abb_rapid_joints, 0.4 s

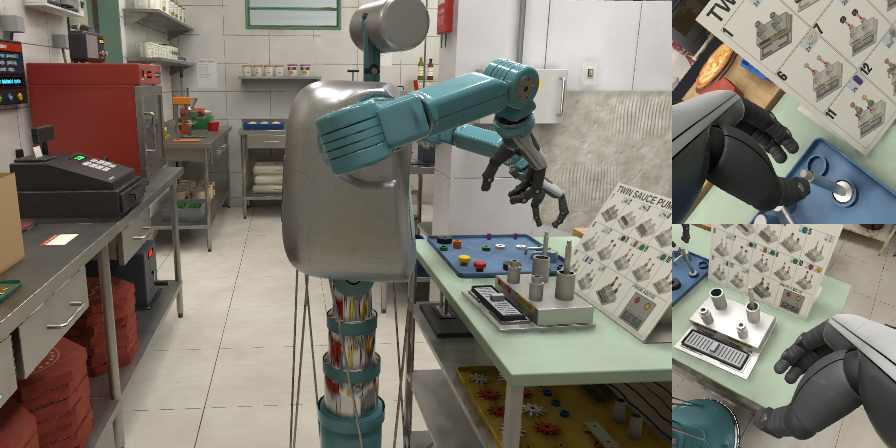R joints 96 107 -73 134 -63 77 -145, 258 -323 334, -35 43 -83, 94 13 -33, 40, tips 15 19 125, 21 74 125, 4 74 125. L joints 79 50 -89 100 50 -55 51, 548 221 145, 0 0 -100, -98 18 0, 26, tips 15 -26 124, 24 -67 125, 7 -67 125. Torso joints 402. Base. Camera -53 -1414 529, 1 97 -23, 100 -1 0
T_ROB_R: MoveAbsJ [96.4,107.2,-73.1,134.1,-62.7,77.4,-145.2], vmax, fine, tool0;
T_ROB_R: g_MoveTo 40.2;
T_ROB_R: Set_thumb [15.2,19.0,124.6];
T_ROB_R: Set_index [21.1,74.4,125.1];
T_ROB_R: Set_middle [4.2,74.0,124.9];
T_ROB_L: MoveAbsJ [78.8,49.5,-89.1,99.8,50.2,-55.1,51.5], vmax, fine, tool0;
T_ROB_L: g_MoveTo 26.3;
T_ROB_L: Set_thumb [15.1,-25.9,124.3];
T_ROB_L: Set_index [24.1,-67.0,125.5];
T_ROB_L: Set_middle [6.5,-67.4,125.4];
Set_torso [402.3];
Set_base [0.0,0.0,0.0];

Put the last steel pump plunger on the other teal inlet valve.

T_ROB_R: Set_thumb [15.3,19.1,124.6];
T_ROB_R: Set_index [21.1,73.9,125.2];
T_ROB_R: Set_middle [4.1,73.6,124.2];
T_ROB_L: MoveAbsJ [73.7,47.8,-89.8,96.2,45.3,-50.8,53.1], vmax, fine, tool0;
T_ROB_L: Set_thumb [15.2,-25.8,124.3];
T_ROB_L: Set_index [24.0,-66.9,125.5];
T_ROB_L: Set_middle [6.5,-67.0,125.4];
Set_base [-0.1,0.2,0.0];
